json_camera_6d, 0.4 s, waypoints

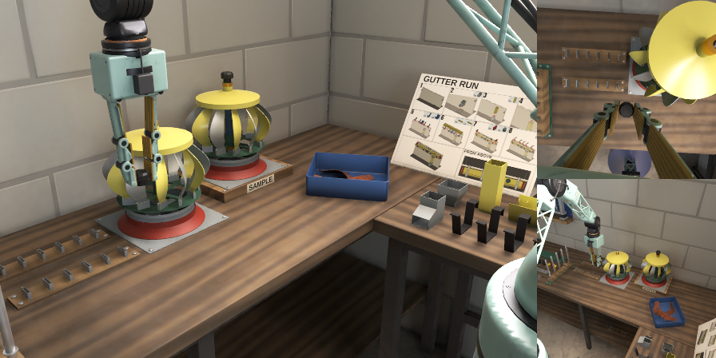R -263 -17 1068, 1 92 38, 74 -26 62, 33. Base. Camera 1371, -1 -92 -38
{"arm": {"position": [-0.263, -0.017, 1.068], "rotation": [-0.670, -0.281, 0.687, 0.743, -0.261, 0.617], "gripper": 0.033}, "base": [0.000, 0.000, 0.000]}

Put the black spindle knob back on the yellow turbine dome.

{"arm": {"position": [-0.268, -0.146, 1.134], "rotation": [-0.596, -0.299, 0.745, 0.803, -0.239, 0.546], "gripper": 0.023}, "base": [0.000, 0.000, 0.000]}
